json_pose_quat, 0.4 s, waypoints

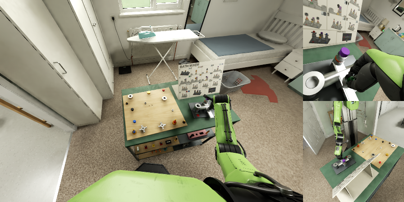R 593 -414 85, 0 0 -100, 73 -68 0, 7, tips 15 33 125, 24 56 126, 6 55 126, -10 42 57. Base. Camera 124 6 734, 60 5 -80, 9 -100 0
{"arm": {"position": [0.593, -0.414, 0.085], "rotation": [0.000, -0.917, -0.398, -0.001], "gripper": 0.007, "thumb": [0.015, 0.033, 0.125], "index": [0.024, 0.056, 0.126], "middle": [0.006, 0.055, 0.126], "ring": [-0.010, 0.042, 0.057]}, "base": [0.000, 0.000, 0.000]}

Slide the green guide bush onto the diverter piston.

{"arm": {"gripper": 0.022, "thumb": [0.015, 0.026, 0.125], "index": [0.024, 0.067, 0.126], "middle": [0.006, 0.065, 0.126], "ring": [-0.010, 0.042, 0.060]}}
